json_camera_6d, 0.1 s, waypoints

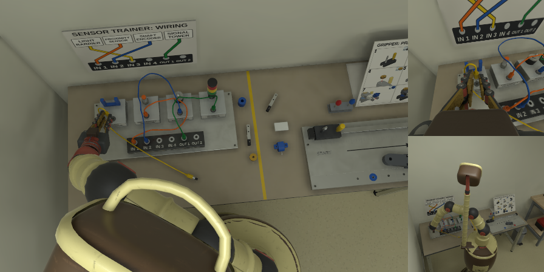R -355 -63 1394, 5 -57 82, 100 6 -2, 13. Camera 1485, 0 -26 -96
{"arm": {"position": [-0.355, -0.063, 1.394], "rotation": [0.035, -0.818, -0.575, 0.998, 0.056, -0.020], "gripper": 0.013}}

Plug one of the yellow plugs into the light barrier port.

{"arm": {"position": [-0.355, -0.064, 1.417], "rotation": [0.024, -0.817, -0.576, 0.999, 0.040, -0.016], "gripper": 0.000}}
